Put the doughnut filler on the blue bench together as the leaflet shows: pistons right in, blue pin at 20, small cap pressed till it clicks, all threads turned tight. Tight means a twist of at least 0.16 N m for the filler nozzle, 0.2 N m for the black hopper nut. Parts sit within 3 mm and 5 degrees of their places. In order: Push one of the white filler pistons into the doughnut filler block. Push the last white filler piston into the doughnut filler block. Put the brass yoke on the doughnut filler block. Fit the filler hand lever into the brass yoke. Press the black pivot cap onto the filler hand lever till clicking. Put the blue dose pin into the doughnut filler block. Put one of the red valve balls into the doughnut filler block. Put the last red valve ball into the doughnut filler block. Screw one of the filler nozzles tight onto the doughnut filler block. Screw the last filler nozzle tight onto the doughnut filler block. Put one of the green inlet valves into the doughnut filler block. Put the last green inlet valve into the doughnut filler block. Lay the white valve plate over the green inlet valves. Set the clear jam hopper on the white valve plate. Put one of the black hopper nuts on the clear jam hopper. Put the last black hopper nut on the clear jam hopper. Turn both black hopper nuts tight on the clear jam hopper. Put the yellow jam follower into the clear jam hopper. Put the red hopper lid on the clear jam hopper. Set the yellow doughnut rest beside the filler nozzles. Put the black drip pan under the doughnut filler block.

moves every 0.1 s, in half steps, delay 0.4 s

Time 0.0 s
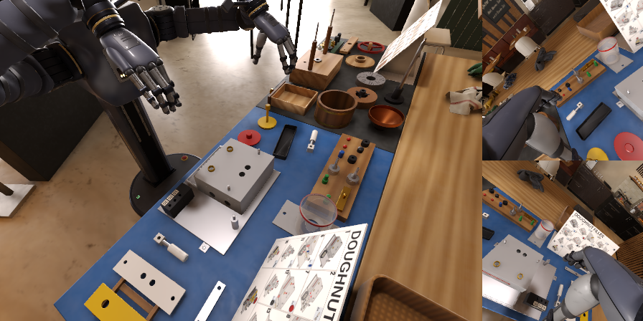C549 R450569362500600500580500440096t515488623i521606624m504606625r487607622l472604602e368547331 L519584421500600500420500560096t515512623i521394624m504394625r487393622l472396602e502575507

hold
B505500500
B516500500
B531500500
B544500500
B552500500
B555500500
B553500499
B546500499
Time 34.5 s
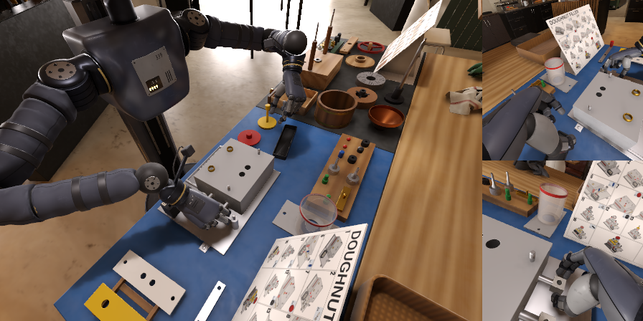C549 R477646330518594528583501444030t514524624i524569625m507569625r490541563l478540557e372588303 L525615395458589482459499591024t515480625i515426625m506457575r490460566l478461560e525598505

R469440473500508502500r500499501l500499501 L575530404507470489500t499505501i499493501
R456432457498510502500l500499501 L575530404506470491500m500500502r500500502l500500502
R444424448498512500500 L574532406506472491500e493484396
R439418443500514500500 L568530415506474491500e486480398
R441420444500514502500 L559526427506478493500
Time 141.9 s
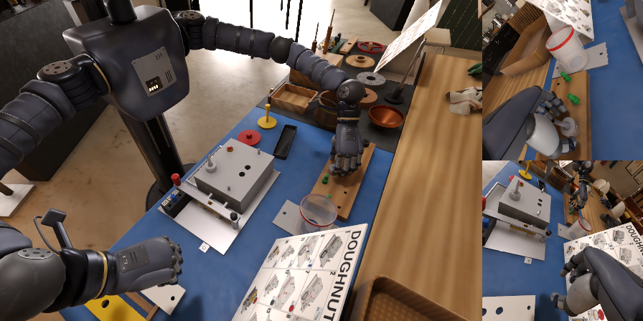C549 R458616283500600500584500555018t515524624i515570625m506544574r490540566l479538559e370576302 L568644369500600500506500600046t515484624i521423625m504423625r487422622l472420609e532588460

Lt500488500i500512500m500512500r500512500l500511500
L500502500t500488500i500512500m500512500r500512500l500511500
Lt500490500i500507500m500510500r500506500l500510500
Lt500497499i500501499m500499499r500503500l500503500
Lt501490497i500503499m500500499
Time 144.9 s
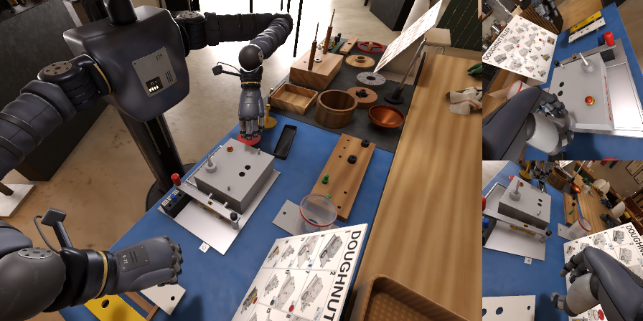C549 R458616283500600500584500555018t515524624i515570625m506544574r490540566l479538559e370576302 L496624390500600500506500600026t515473624i521432625m504431625r487438622l472436609e533579489

L489526495
L498528500
L500516500
L500504500
hold
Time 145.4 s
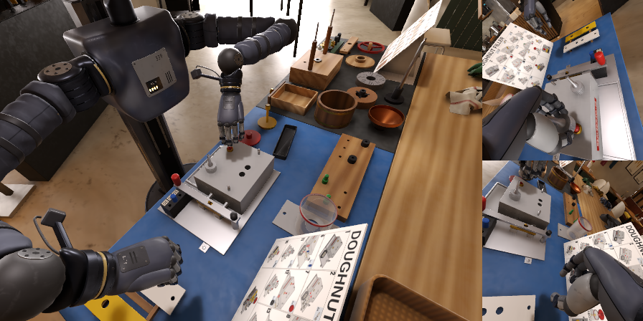C549 R458616283500600500584500555018t515524624i515570625m506544574r490540566l479538559e370576302 L483624384500600500506500600026t515473624i521432625m504431625r487438622l472436609e535578472

hold
L502502502
L503506505
L503512505500500498500
L502518502
L498520500
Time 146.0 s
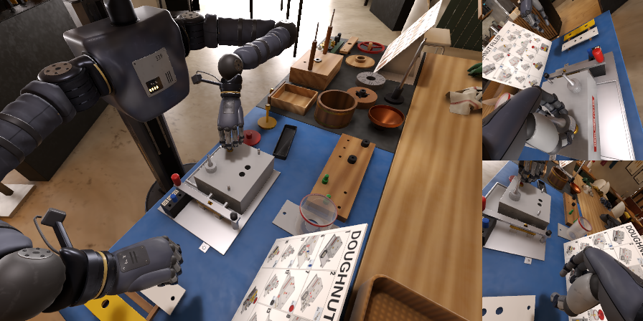C549 R458616283500600500584500555018t515524624i515570625m506544574r490540566l479538559e370576302 L483627383500600500506500600026t515473624i521432625m504431625r487438622l472436609e534581472

L500518500500504500500
L500510500500522500500
L502502502500540500500
L502500502500550500500
L502500502500552500500
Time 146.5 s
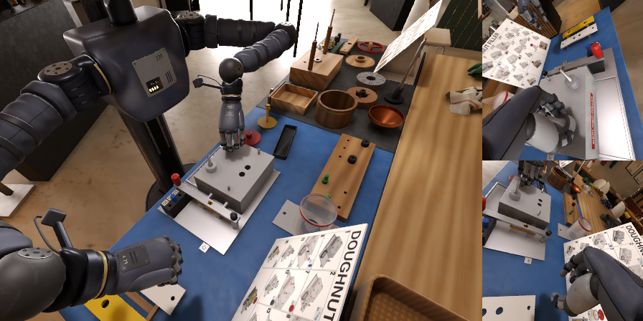C549 R458616283500600500584500555018t515524624i515570625m506544574r490540566l479538559e370576302 L483631384500600500506500600026t515473624i521432625m504431625r487438622l472436609e534583473

L502500502500552502500e502490502
L502500502500550502500
L502500500500550500500
L502500500500548500500
L502500500500530500500
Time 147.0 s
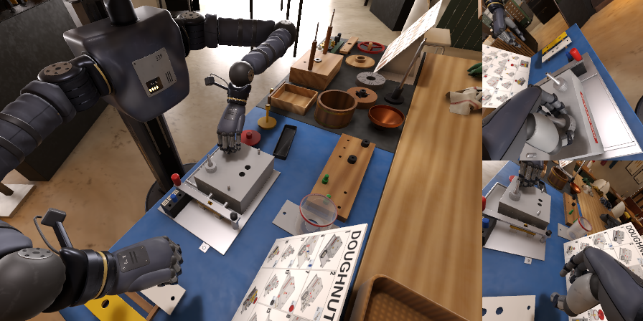C549 R458616283500600500584500555018t515524624i515570625m506544574r490540566l479538559e370576302 L483632384501600500541500591026t516473624i521432625m504432625r487438622l472436609e534582475

hold
hold
Lt501489497i500508498m500504499
L502498500t500496500i500503500m500501500
Lt500501500i500499500m500499500r500499500l500499500
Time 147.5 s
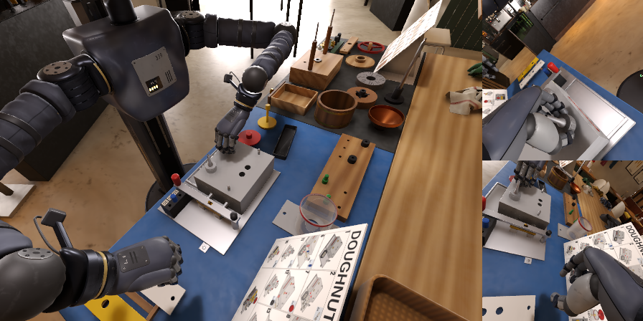C549 R458616283500600500584500555018t515524624i515570625m506544574r490540566l479538559e370576302 L484632384500600500575500567026t516473624i521432625m504432625r487438622l472436609e534583471

Lt500502500i500498500m500498500r500497500l500497500
Lt500503500i500497500m500497500r500496500l500496500
L501500504
L503500521500490500500m500499500
L503502540500478500500t500502500r500498500l500498500
L483502547500474500500i500503499
L465506539502476500500t500501500m501510498e500490527
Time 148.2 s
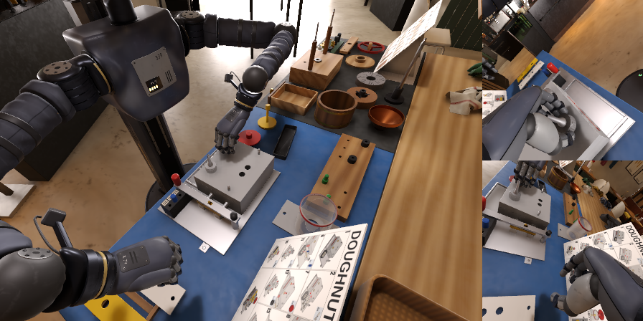C549 R458616283500600500584500555018t515524624i515570625m506544574r490540566l479538559e370576302 L484632384500600500575500566032t516475624i521429626m504429625r487435622l472433609e534583471

L459506491502476500500m501513497r503510498
L472504440502474500500m501508498r503515498
L509504432502474500500m500501500r502511497
L540502450500476500500i500499500m500498501r500496499l500494500
L548500462498484500500t495499500m500497501r500492500
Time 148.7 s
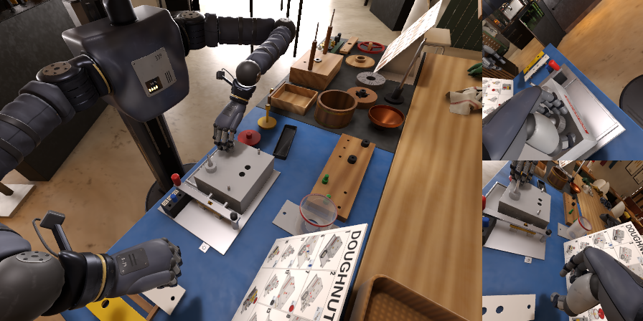C549 R457616283500600501584499554018t515524624i515570625m506544574r490540566l479538559e369576302 L480632390500600499562501578037t516478624i521428625m504424626r485420624l472431609e534581479

L544500467t488494499r499493501
L539500511t486485499m500499500e502494535
L523502563t491483498e502492582
L489500569t498494499
L458498548t501501500
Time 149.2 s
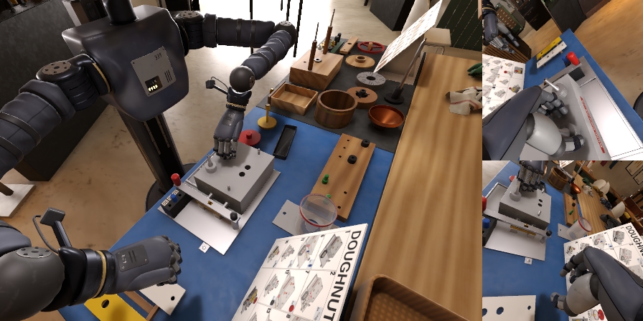C549 R457615284500600500584500555018t515524624i515570625m506544574r490540566l479538559e370576302 L483633379500600501544499590047t528491625i521428625m504429625r488430621l472426610e534582468

L445502537t503503501i501510500
L442504528t502503501i500513500
L458502486i500505500m502513498
R501496506 L484500443i500500499r502508499
R502500500 L518500436i500498500m500501500
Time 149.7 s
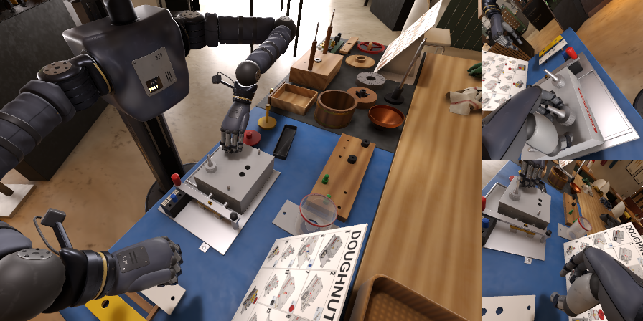C549 R458616283500600500584500554018t515524624i515570625m506544574r490540566l479538559e369576302 L486632387501600499543501590039t513475623i520417626m503424626r487427622l472425609e534581479

L543500456i500498500m499498500
L547500463r500499500e501492494
L546500469t491494500r500499500
L542500512t486486499
R501504494 L527500561t489481498
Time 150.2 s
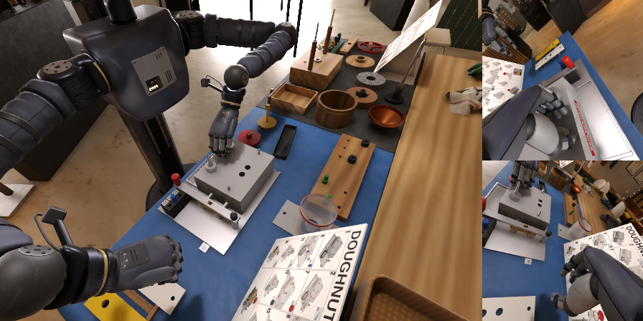C549 R458616284500600500584500555018t515524624i515570625m506544574r490540566l479538559e370576302 L478633381500600501544500590037t519481625i521429625m505430625r487428622l472425609e534582469

L490500570t494493499
L458498548t499500500
L443502536t501503501i501510499
L442504528i501514499m502508499
L458502484t501502500i500505499m502513498r501504499e502500453
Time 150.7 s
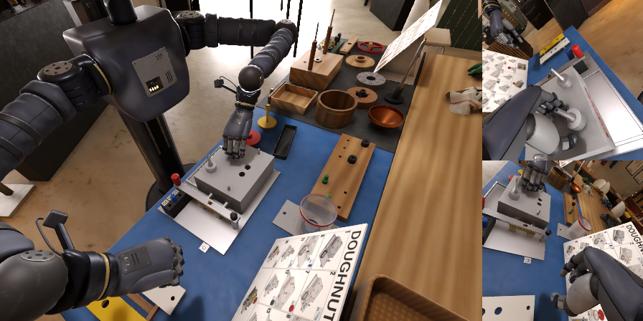C549 R458617283500600501584500555018t515524624i515570625m506544574r490540566l479538559e370576302 L489633383500600500544500590035t516477624i521428625m504428625r487427622l472425609e534581477

R501496504 L485500441i501500500m501508498r502509499e501496424
R500500500 L518500436i500498501m500501500
L540502458m500498500r500501500
L547500465t495497500m500498501r500499500
L548500468t491494500
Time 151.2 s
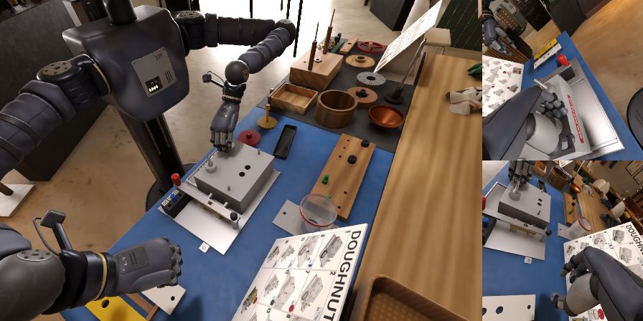C549 R457616283500600500584500554018t515524624i515570625m506544574r490540566l479538559e369576302 L477633388500600500544500590035t514478624i521430625m504428625r487424622l472425609e534582475

R505504497 L544500512t486487500
L527500561t489481499
L490500570t494492499
L458498548t499500500e498496520
L443502536i501510498e500496500
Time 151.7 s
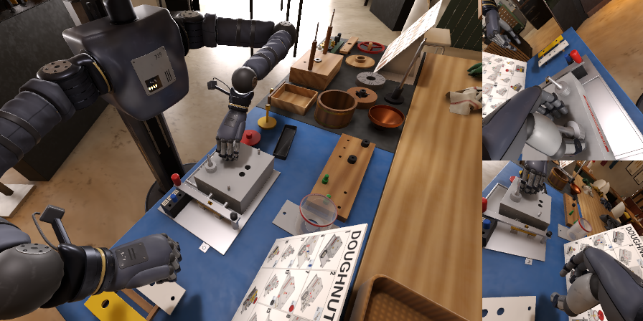C549 R457615284500600500584500555018t515524624i515570625m506544574r490540566l479538559e369576302 L485633378500600501543499590050t524493625i521428626m504428625r488427621l472425609e534582468

L442504530t502503500i500513498m502508498
L460502487i500504499m502512497
L485500441i500500501m500507498r502509499
L516500436m500501500
L540502460i500499500m500498501r500501500
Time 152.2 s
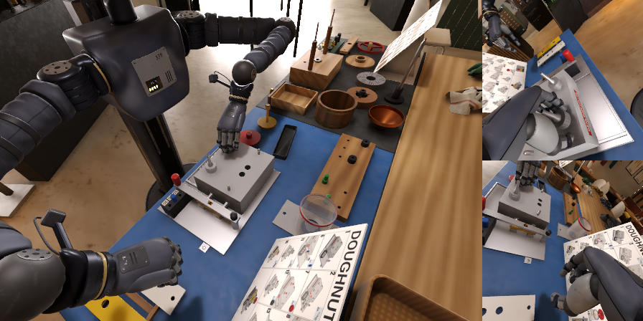C549 R458616283500600501584500554018t515524624i515570625m506544574r490540566l479538559e369576302 L482632388500600499543501590041t514477624i521425626m503418627r487423622l472425609e534581479

L535500481m500498501
Lt489494500r500499500
L510500492t488489499
Lt489486499
Lt489483498
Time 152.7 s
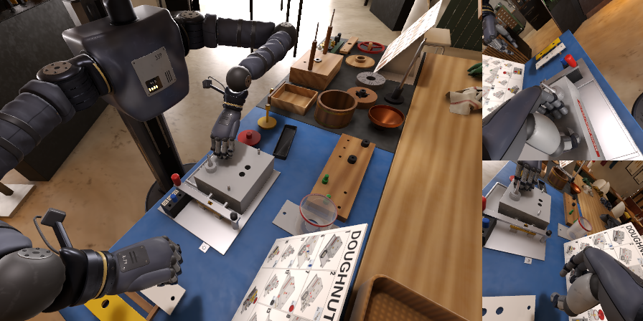C549 R457616283500600500584499555018t515524624i515570625m506544574r490540566l479538559e370576302 L480633380499600501544499590040t526484625i521428626m504429625r488428621l472425609e534582469

Lt492481498
Lt497479497
L504498484t502480497
L515498471t506482497
L520498500t508486498
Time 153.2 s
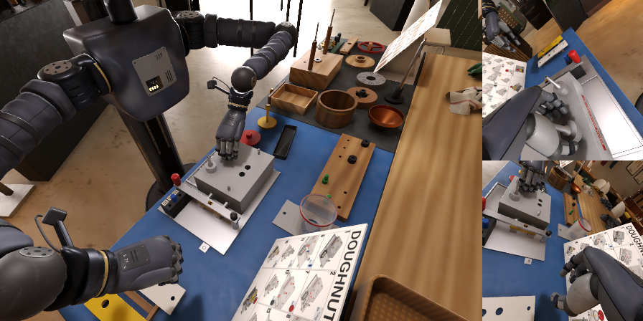C549 R458616284500600500584500555018t515524624i515570625m506544574r490540566l479538559e370576302 L483633379500600501544499590046t512489625i521428625m504428625r488427621l472425609e534582469

L526500559t507499500e503490570
L509500580t504509502
L473498557t503512503
L447502537t501509502
L439502535t500504501i501515499
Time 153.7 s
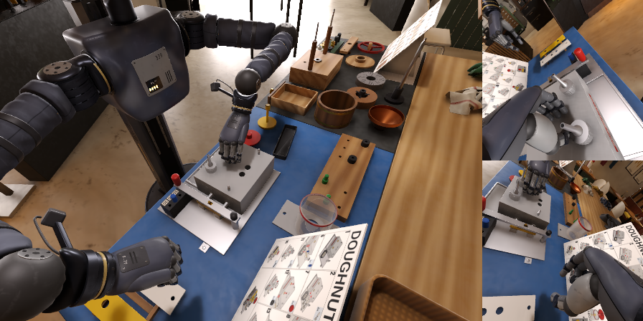C549 R457616283500600501584500554018t515524624i515570625m506544574r490540566l479538559e369576302 L486633377500600500544500590024t511467622i521428625m504428625r488427621l472425609e534582469

R499496504 L452502505i500510499m502511498
L473502455i500501500m501510498r502509499
R502498502 L505500431m500502499r501508499
L534500448i500497500m500499500r500502500
L545500463
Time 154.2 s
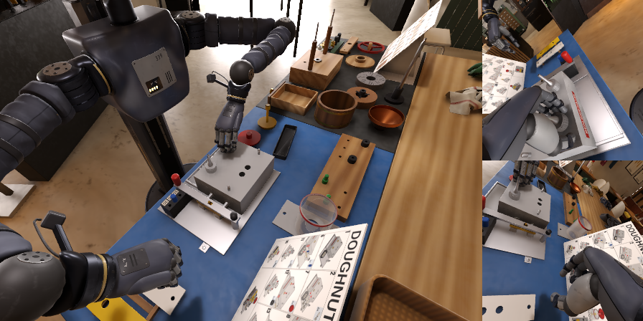C549 R457617282500600501584499554018t515524624i515570625m506544574r490540566l479538559e369576302 L480632389500600499544501590039t515478624i521427625m504421627r486419622l472425609e534582479

L547498463t492496499r500499500e500494490
L544498494t488488499r500499500e502494519
L541500544t485482499e502494572
L507502567t488484498e499498576
L469500555t496497499e499498539
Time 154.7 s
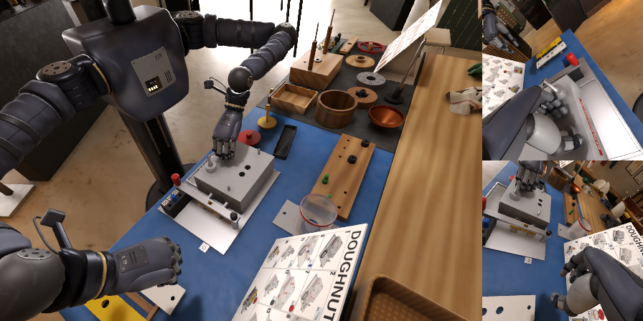C549 R457616284500600500584499555018t515524624i515570625m506544574r490540566l479538559e370576302 L481633379500600501544499590046t528489625i521428625m504428625r488428621l472425609e534583468

L444500541t500502501i501505500
L434502538t503504501i503513500
L432502511i503517499
R492492506498500500500 L453500461i501512498m505512498
L495498439i500501500r502505499
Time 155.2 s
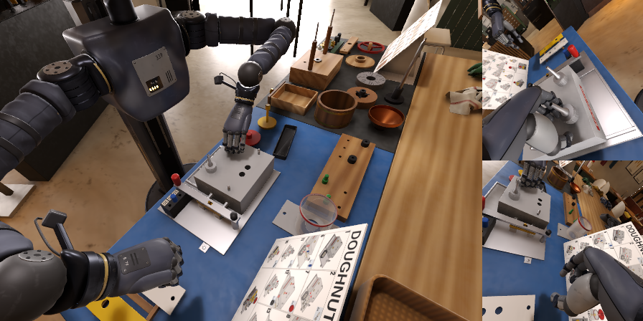C549 R458616283500600501584500554018t515524624i515570625m506544574r490540566l479538559e370576302 L487633386501600499543501590037t512474623i518417626m504427625r488427621l472425609e534581479

L536500451t500501500i499496501m500501500r500501500
L549502464
L550500462t492498500
L549500493t485496500e502494519
L547500545t480488500m500499500e502490572
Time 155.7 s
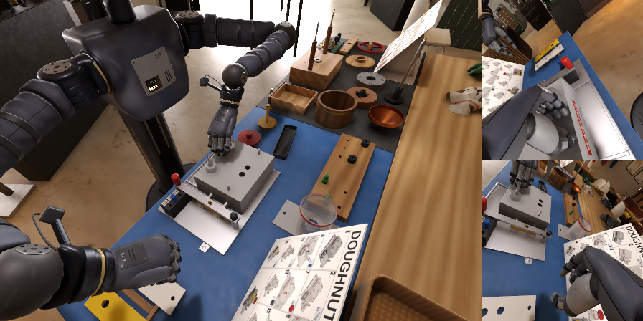C549 R457615284500600500584500555018t515524624i515570625m506544574r490540566l479538559e370576302 L477633382500600500544500590033t515478624i522432625m505429625r488427621l472425609e534582469

L522502558498488500500t484485499
L484502535500468500500t493495499
L470500507502454500500t498500500
L472500488502450500500t501501500i501505499m500501500r500501500
L485498484500462500500t502492500i501502499m500509500r500509500l501509500
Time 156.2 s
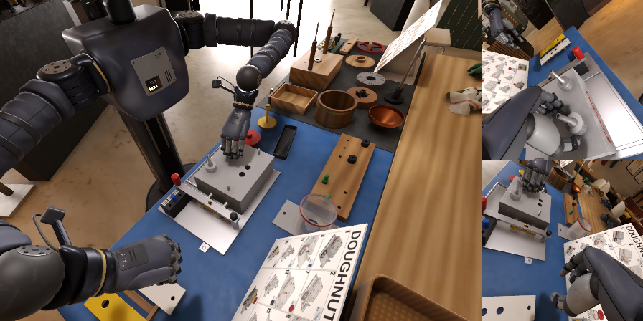C549 R458616283500600500584500555018t515524624i515570625m506544574r490540566l479538559e370576302 L488633382500600500543500590039t519482625i521428626m504428625r487427622l472425609e534581475

L494500490t501489500m500512500r500512500l501512500
Lt501493501i500498500m500511500r500508500l500511500
R500500502 Lt501493498i500506499m500498499r500499500l500499500
Lt502482494i500512498m500501497
L498502500500500500500t503472489i499516497m500504496
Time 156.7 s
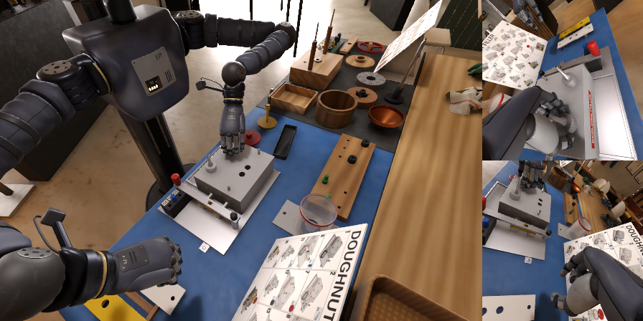C549 R457616283500600500584500555018t515524624i515570625m506544574r490540566l479538559e370576302 L484633384500600500508500600033t514476624i521426625m504430625r487430622l472427610e534584473

L498500498500508500500m500506497
L498498498500524500500t504473490i499513497m500509497r500502500l500503500
L499498496500532500500i500514497
L497498495500534500500t502474491
L497498497498536500500t500473490i500515496m501507498e502486502
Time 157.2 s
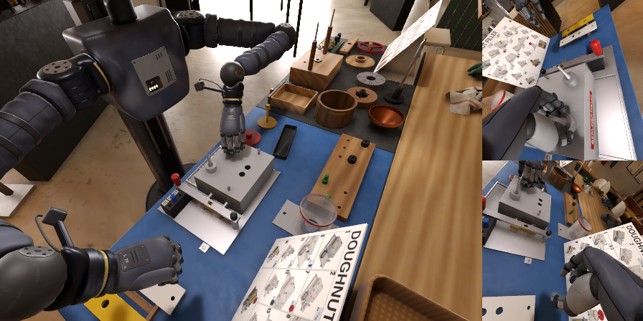C549 R458616284500600500584500555018t515524624i515570625m506544574r490540566l479538559e370576302 L484633384500600500506500600025t514472624i521431624m504433625r487434622l473432610e534584473

L497498497498536500500
L495498497500536502500t496473490m501505498
L492498498500538502500t493473490
L492498500500538500500
L492498500500538500500t488474490i501517496
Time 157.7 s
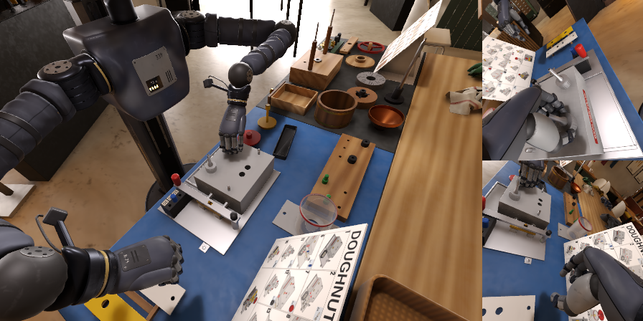C549 R458616284500600500584500555018t515524624i515570625m506544574r490540566l479538559e370576302 L484633384501600500532500595024t520472624i520431625m503436624r487436622l472435610e534581475

L490498500500538502500
L490498500500540502500t484476490i501518495
L488498499500532502500t481476490m503503499
hold
hold
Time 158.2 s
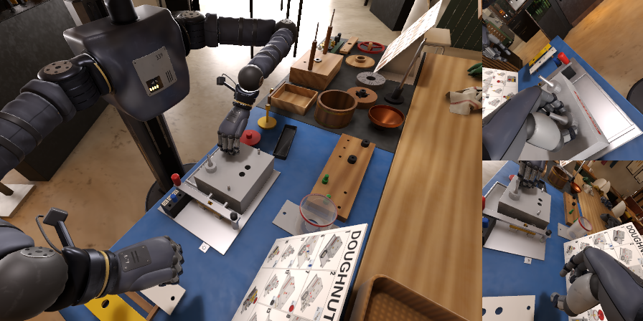C549 R458616283500600500584500555018t515524624i515570625m506544574r490540566l479538559e370576302 L485633384501600500560500580021t525469624i520429625m502437624r487436622l472435610e534581473

R500498502 Lt482477491i500517495
R510500510500502500500t500502500i500498500 Lt492489497i500508498m501501499
R524502520500504500500t501511498i501489498m500500498r500500499l500501499 L487496503t500501500i500499500m500499500
R540504532500506500500t500501500i500498500m500500501r500500501l500501500 Lt499502500i500498500m500498500r500498500l500498500
R552504542500508498500t501510498i501490498m500500499r500500499l500501499 L491496502500506500500t499502500i500497500m500498500r500496500l500496500
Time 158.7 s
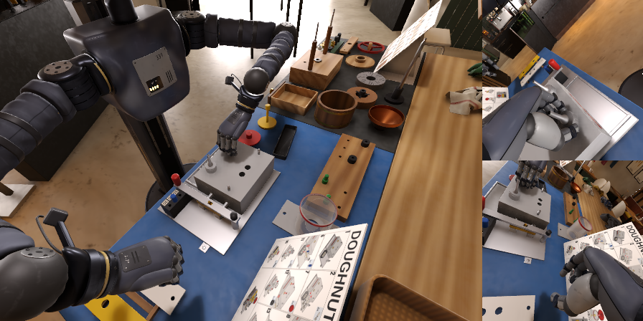C549 R458616283500600500584500555018t515524624i515570625m506544574r490540566l479538559e370576302 L485633383500600499573500569019t529469623i521430625m502439624r487436622l472435610e534582471

R570506553500512498500t499498501i499502501m500500501r500500501l500500501 Lt500502499i500495500m500497499r500495500l500495500
R585508560500514500500t500504499i500496499m500500499r500500499l501500500 L500496500t496509500i500492500m500490500r500489500l500489500
R595510569500516500500t499495501i499505501m500500501r500500501l500500501 L500490500t492511501i500495500m500488501l500490500
R600510574498518500500e572496500 L500482500t489508501i499500500m501492501r500494500e502486500
R600510574498518500500e577492503 L500472500t492503501i500503500m502497501e502480500
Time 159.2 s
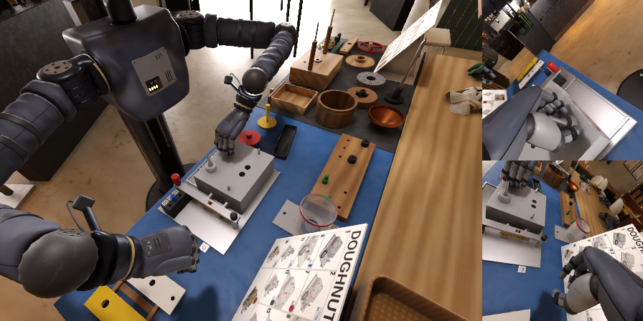C549 R466617290500600500586500551009t515530623i516564625m506543574r490540566l479539559e374576302 L484633383500600500575500567026t528472624i521428625m502436624r487435622l472433610e534583471

R600508574500520498500e582494508 L500460500t495500500e502480500
R603510572500520498500e589494514 L502448500500498500500e502474502
R603510572498520500500 L502444502502496500500e502472502
R601510572498520500500 L510452508503490503500t499500500e501476513
R595510569498520498500 L521466517505482505500e500480527
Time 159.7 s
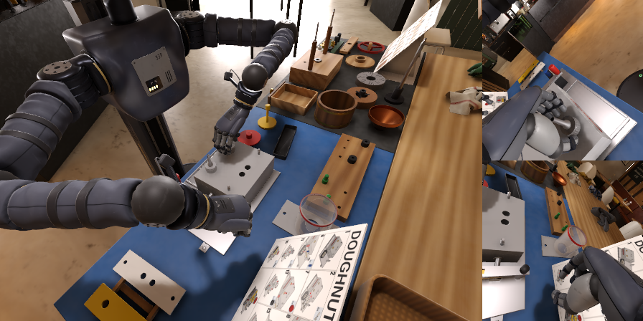C549 R493620309499600500593501537012t515528624i515566625m506544574r490540566l478539559e393576301 L484629383500600499575500566044t518483624i521423625m503424625r487424622l472421610e534580470

R586510563500518498500 L534480524505476505500
R577506556500514498500 L540490530505476507500
R576508554498514500500 L543498534506474508500
R580510555498516500500 L549502538508468510500
R585512560498516500500 L562502545508460512500
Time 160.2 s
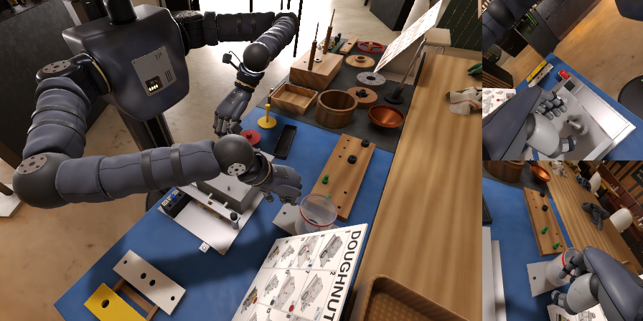C549 R520623329499600500598501519013t515527624i515566625m506544574r490540566l478539559e419574308 L486616385498600502569500572043t516482624i521424625m504424625r487424622l472421610e535573473

R586514563498516500500e584500581 L572502553507454514500
R579512557498514498500e570502579 L577502560507452516500
R567512548498510498500e559504577 L577504560504450517500
R546522533500508500500 L570504555503456515500
R529528519500506498500 L561504547503464513500
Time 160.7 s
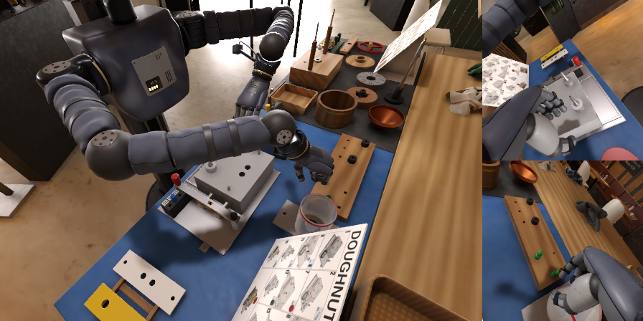C549 R543625345499600500600501504013t515527624i515566625m506544574r490540566l478539559e441575324 L499615395488599506545500589043t515482624i521424625m504424625r487424622l472421610e533574491

R513534505498504498500 L547502535502474509500
R504532499 L535502526501482506500
R500520500 L517500514500490502500
L505500503
R498500498 L500500500500500500500
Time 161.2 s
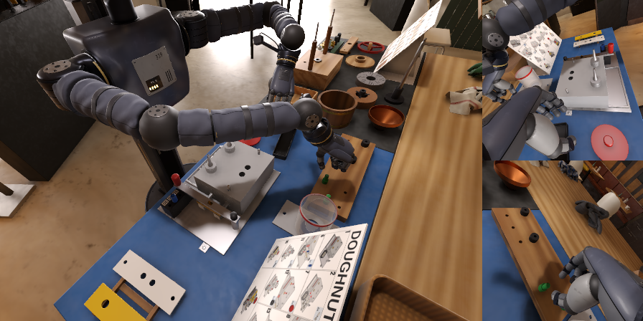C549 R559631357500600501600500495013t515527624i515566625m506544574r490540566l478539559e456577342 L519616411472596501503500600043t515482624i521424625m504424625r487424622l472421610e525575513

hold
hold
R500510502
R502520502502502500500
R502524502
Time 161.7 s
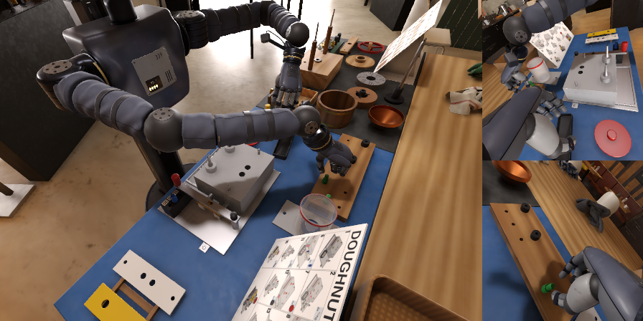C549 R559635357500600500600500494013t515527624i515566625m506544574r490540566l478539559e457580343 L523616415469595498494500600043t515482624i521424625m504424625r487424622l472421610e522575517

R500524500
R500520500
R500514500
R498508500
R498504500t500504500i500497500
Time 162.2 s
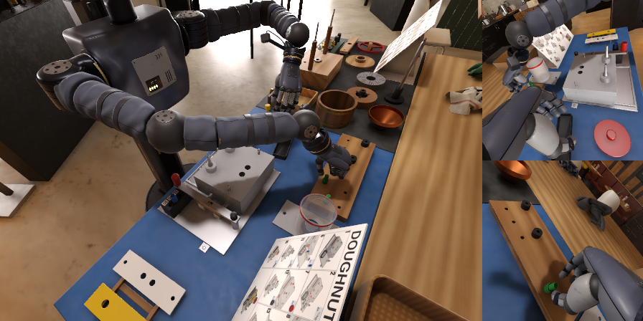C549 R560639357500600501600500493013t515527624i515566625m506544574r490540566l478539559e457582344 L523616415469595498494500600043t515482624i521424625m504424625r487424622l472421610e522575517

R500502500t500505500i500496500
Ri500496500
R500500500t500504500i500495500
Rt500503500i500495500
Rt500503500i500495500
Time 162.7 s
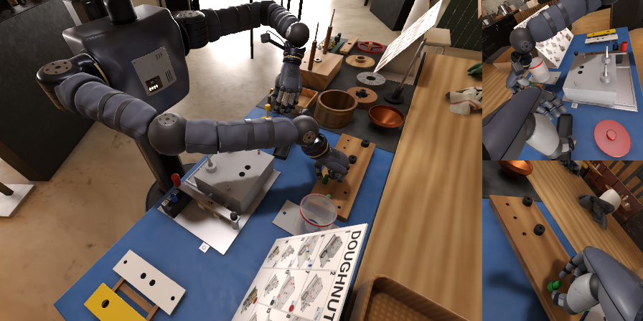C549 R560642357500600501600500493012t515528624i515566625m506544574r490540566l478539559e457584345 L523616415469595498494500600043t515482624i521424625m504424625r487424622l472421610e522575517

Rt500504500i500495500
R500498500t500501499i500498499
R500494500t501506498i501493497m500500499r500500498l501500499
R500484500t501512496i502488495m500500497r500500497l501500497
R498474500t501514495i502487495r500500497
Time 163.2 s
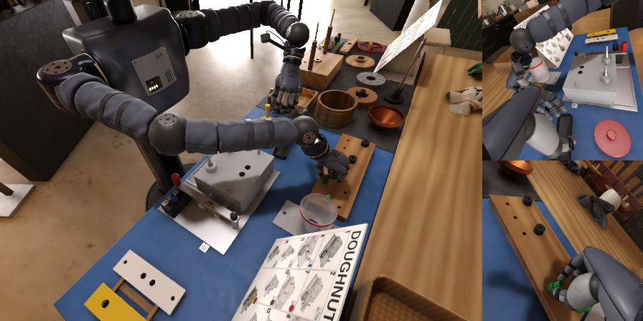C549 R560643357500600501600500493002t515534624i516559626m506544574r490540566l478539559e457584345 L523616415469595498495500600043t515482624i521424625m504424625r487424622l472421610e522575517

R485466501m500500497r500500497l501500497
R469462503t502513496m500500497r500500497e475468455
R444464504m500500497r500500497l500500498 L498498498e502494500
R421470507m500500497r500500497l500500498
R400468508
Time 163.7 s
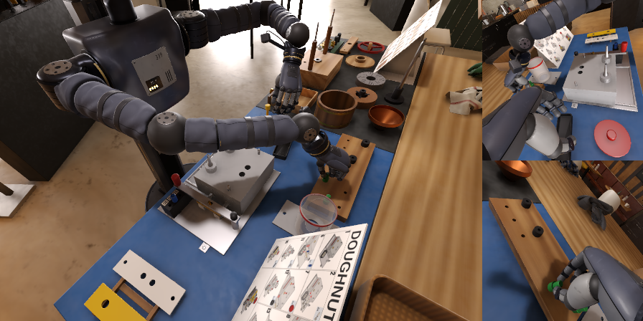C549 R560640357500600501600500493000t515535624i516557625m506544572r490540564l479540557e457583344 L523616415469595498495500600043t515482624i521424625m504424625r487424622l472421610e522575517

R385468511m500500497r500501497l500501498
R382468512e425468434
R384470513m500500497l500501498e426468444
R393474511
R404480509m500501498r500501499l500501499
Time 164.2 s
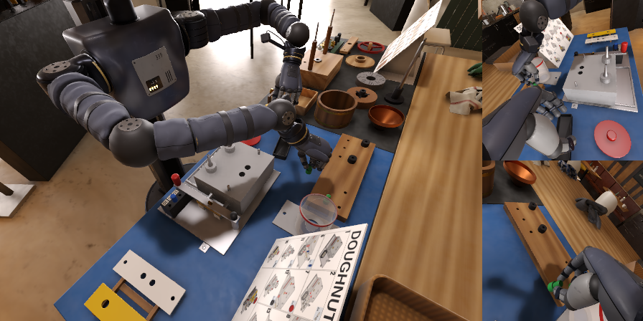C549 R542630359501600500600499493000t515535624i516557625m506544568r490540559l479540554e444574326 L523616414469595498495500600043t515482624i521424625m504424625r487424622l472421610e522574517

R414484509500498502500
R422488509
R443502506m500500499r499502499
R467516503
R483528502
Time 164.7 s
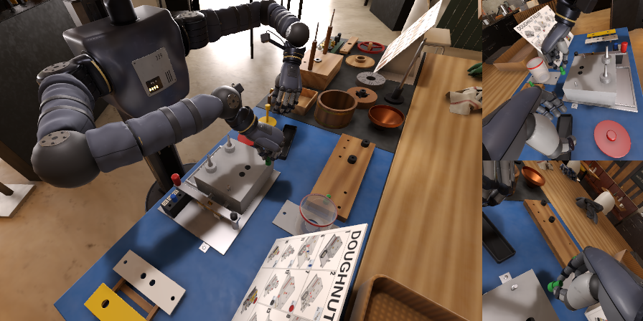C549 R512622362501600500600499493000t515535624i516557625m506544564r490541557l478541551e425567312 L523616414469595498494500600043t515482624i521424625m504424625r487424622l472421610e522575517

R496528501e502510500
R500518500e502502500
R500506500
hold
hold
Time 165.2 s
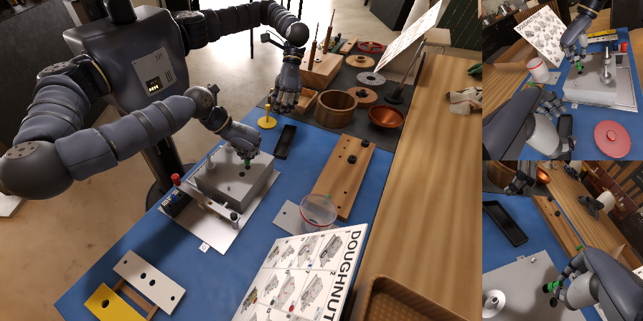C549 R498624363501600500600499494001t515535624i516557625m506545563r490543556l478542551e416569307 L523616414469595498494500600043t515482624i521424625m504424625r487424622l472421610e522575517

hold
R502502500
R502504500
R502508500
R500510500
R500512500
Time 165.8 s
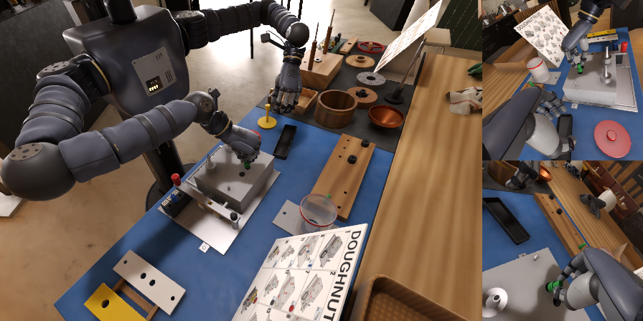C549 R498627363500600500600500494001t515535624i516557625m506545563r490543556l478542551e416569307 L523616414469595498495500600043t515482624i521424625m504424625r487424622l472421610e522574517

R500512500
R500510500500500498500
R500510500
R498512500
R500512500
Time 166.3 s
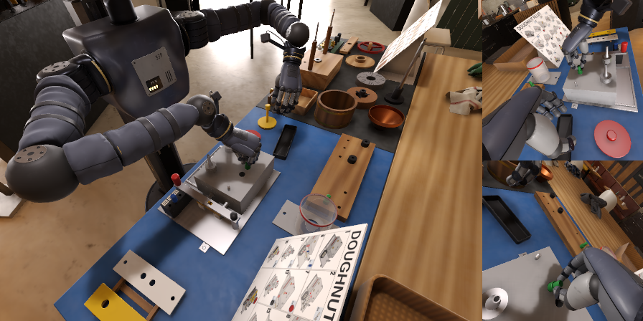C549 R499629363500600500600500494001t515535624i516557625m506545563r490543556l478542551e417570308 L523616414469595498495500600043t515482624i521424625m504424625r487424622l472421610e522574517

R500510500
R500510500
R500512500
R500510500
hold
